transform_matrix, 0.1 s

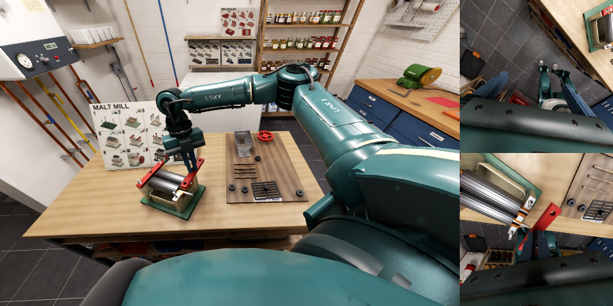R 445 -114 185, -25 1 -97, -8 -100 1, 7. L 298 271 368, 0 0 -100, 0 -100 0, 110. Base. Head -32 43. Camera 100 -44 557, 62 -39 -68, -53 -85 0
right matrix: 0.964 -0.084 -0.254 0.445 -0.084 -0.996 0.012 -0.114 -0.254 0.010 -0.967 0.185; gripper: 0.007
left matrix: 1.000 0.001 -0.003 0.298 0.001 -1.000 0.002 0.271 -0.003 -0.002 -1.000 0.368; gripper: 0.110
base: 0.000 0.000 0.000
head: -0.556 0.749

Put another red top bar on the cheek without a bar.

right matrix: 0.962 -0.110 -0.249 0.455 -0.107 -0.994 0.025 -0.082 -0.251 0.002 -0.968 0.183; gripper: 0.000
left matrix: 1.000 0.001 -0.003 0.298 0.001 -1.000 0.001 0.271 -0.003 -0.001 -1.000 0.368
head: -0.553 0.748
